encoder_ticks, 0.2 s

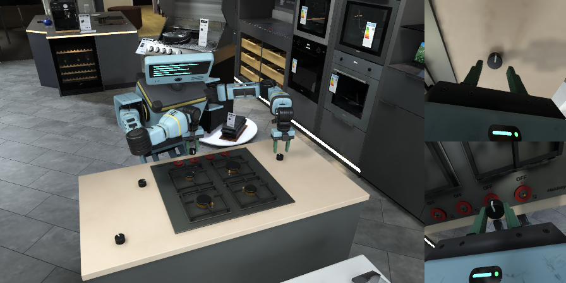R joints 121 20 -82 127 -83 96 123, 329 -39 948, 0 -1 -100, -26 -97 1, 35. L joints 133 54 -105 88 -82 86 8, 561 365 926, 1 0 -100, 42 91 0, 53. Torso joints 376. Base. Camera 1586 -764 1812, -72 49 -49, 56 83 0
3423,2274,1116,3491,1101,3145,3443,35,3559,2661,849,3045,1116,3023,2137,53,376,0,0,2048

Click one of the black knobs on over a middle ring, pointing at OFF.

3413,2256,1105,3487,1083,3134,3476,22,3559,2661,849,3045,1116,3023,2137,53,376,0,0,2048
